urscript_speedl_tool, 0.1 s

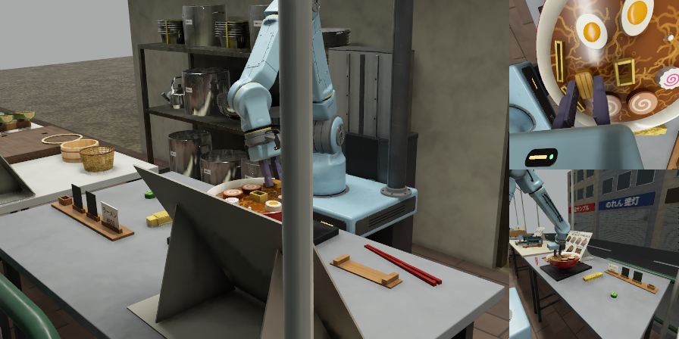R 23 414 1267, 22 95 -24, -72 -1 -69, 22. Base. Camera 540, -1 29 96, 100 3 0

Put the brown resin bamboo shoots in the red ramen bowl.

speedl(in_tool([0.000, 0.000, 0.000, 0.00, 0.00, 0.00]), a=5)
rq_move(210)
set_base([0.000, 0.000, 0.00])
